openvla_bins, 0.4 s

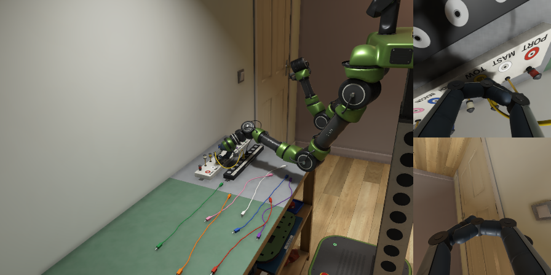R 563 -371 2039, -12 18 98, -99 2 -13, 0, tips 0 -17 145, 12 -21 97, -12 20 147. L 68 124 1717, -41 74 54, -83 -5 -56, 0, tips 0 10 146, 12 21 98, -12 -9 143. Base. Camera 1624, -7 -92 -39

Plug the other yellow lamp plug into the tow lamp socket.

128 128 128 128 128 128 0 128 128 128 128 128 128 128 128 128 127 119 124 128 128 128 0 128 128 128 128 128 128 128 128 128 128 128 128
